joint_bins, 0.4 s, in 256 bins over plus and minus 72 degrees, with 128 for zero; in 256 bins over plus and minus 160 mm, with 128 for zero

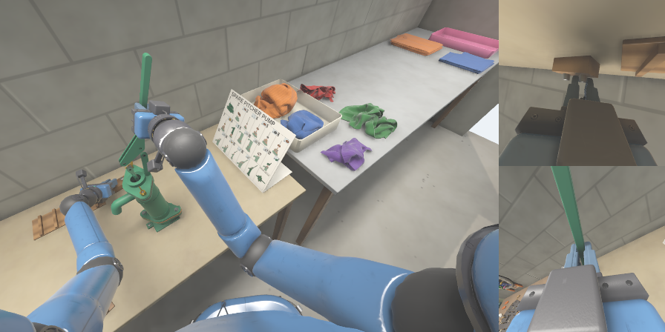R joints -45 35 118 -11 -73 32, 557 203 485, 81 56 -16, 45 -77 -45, 13. L joints 38 29 58 43 -47 124, 678 537 48, 82 1 -57, -1 100 0, 15. Torso joints 585. Base. Camera 107 -8 786, 63 -7 -78, -11 -99 0

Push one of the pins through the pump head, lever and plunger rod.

128 128 128 128 128 128 0 128 128 130 127 127 130 26 128 128 128 128
